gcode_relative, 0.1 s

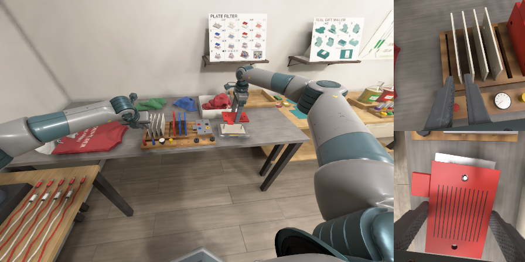R 719 -476 134, 0 0 -100, 94 -34 0, 99. L 775 70 140, 56 -12 -82, -21 -98 0, 17. Base. Head -18 41. Camera 137 -28 609, 72 -24 -66, -31 -95 0

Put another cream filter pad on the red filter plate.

T1 G91 G1 X0.4 Y-0.6 Z-2.1 A-0.4 B0.2 C-0.5 S89.3
T2 G91 G1 X4.4 Y-0.9 Z-6.1
